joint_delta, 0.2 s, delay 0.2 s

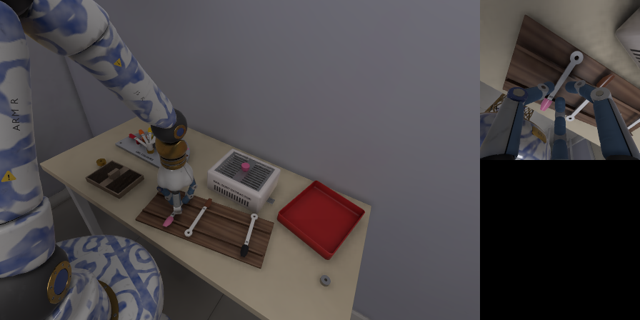R joints -52 21 -30 132 20 31 70, 361 140 794, 1 0 -100, 45 -89 1, 22, tips 0 -19 147, 16 9 147, -16 10 147. Torso joints 441. Base. Camera 150 -260 1323, 57 52 -64, 72 -69 9

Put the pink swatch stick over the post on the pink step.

R510529508503541475461499t500500500i500500500m500500500 B500500500
